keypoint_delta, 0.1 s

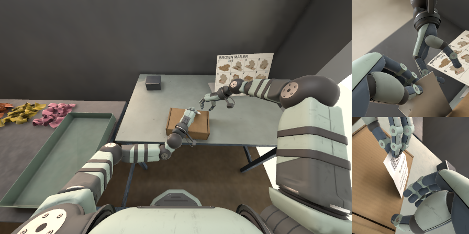R 177 510 459, -6 100 -4, -93 -4 38, 31, tips 13 17 104, 18 61 105, 3 61 105, -10 62 103. L 103 496 411, 42 49 76, -26 87 -42, 0, tips 13 -37 104, 18 -46 105, 3 -44 104, -10 -40 100. Base. Head 0 52. Camera 1433, 0 79 61, 100 0 0

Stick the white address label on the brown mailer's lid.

R500500500504500498496500502t500500501i500500500m500500500r500500500 L499514491499503498501495502t500486494i499508497m501506497r500500500 B500500500
